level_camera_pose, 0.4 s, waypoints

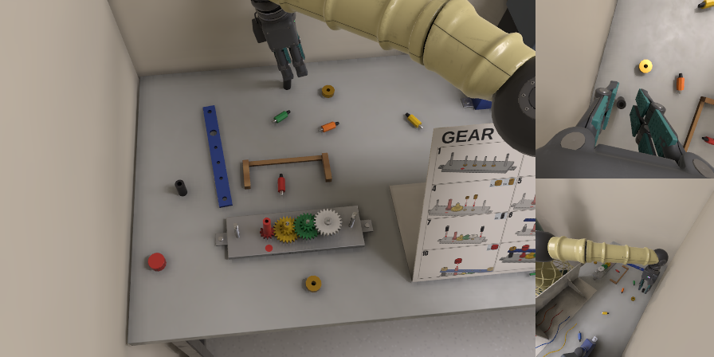R 38 753 665, 25 97 2, 9 0 -100, 31. Camera 829, -2 89 46, 100 2 0
R510688416525597502509500400031

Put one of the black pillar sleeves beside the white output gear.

R510698417
